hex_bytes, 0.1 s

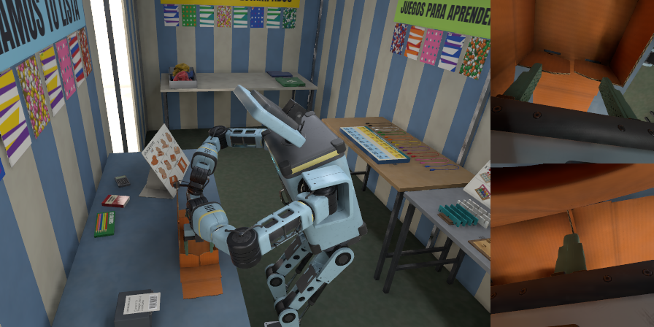R -228 950 1313, -27 96 -6, -22 0 97, 0. L -149 956 1078, 0 100 0, 98 0 20, 86. Base. Camera 1041, 2 46 89, 100 -4 0

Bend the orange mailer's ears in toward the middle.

7E18C17F37D47BC8ABFFF800800800800800800378800800800
